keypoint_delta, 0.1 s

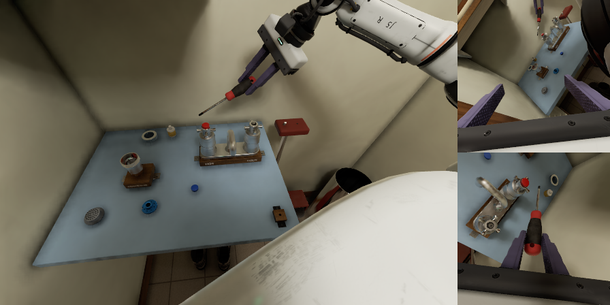R 54 252 501, -52 81 25, -48 -53 70, 33. L -341 168 -119, 17 38 91, 70 60 -38, 128. Base. Head -30 48. Camera 498, 0 74 67, 100 0 0

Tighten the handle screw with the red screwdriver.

R506474485505498519502498502 L500500500 B500500500
